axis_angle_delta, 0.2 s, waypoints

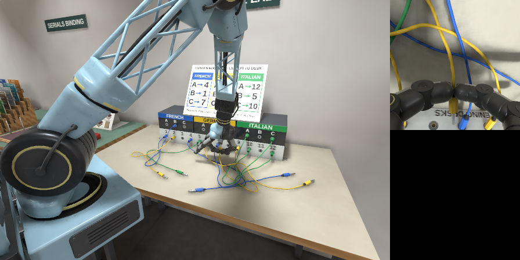R 696 49 49, 14 20 -97, -50 86 11, 0, tips 0 -14 158, 30 112 167, 0 9 160, -30 110 169. Base. Camera 6 -466 501, 66 66 -36, 70 -72 -2

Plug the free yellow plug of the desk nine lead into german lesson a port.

position: -4.7 0.3 2.9; rotation: 0.11 0.96 -0.25 3.9; thumb: 0.0 0.3 -0.1; index: 0.0 -0.1 0.0; middle: 0.0 -0.4 -0.2; ring: 0.0 0.6 -0.5
base: 0.0 0.0 0.0
